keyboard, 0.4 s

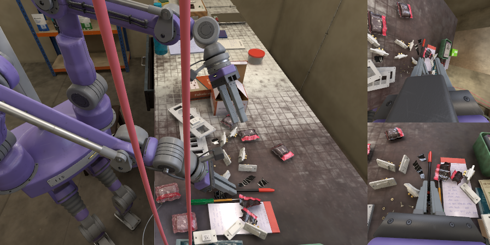R 138 600 320, 73 69 0, -1 0 -100, 6. L 148 422 434, 38 71 -59, 31 -70 -65, 32. Camera 615, 0 71 70, 100 0 0

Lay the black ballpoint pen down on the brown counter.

R> f1 z13
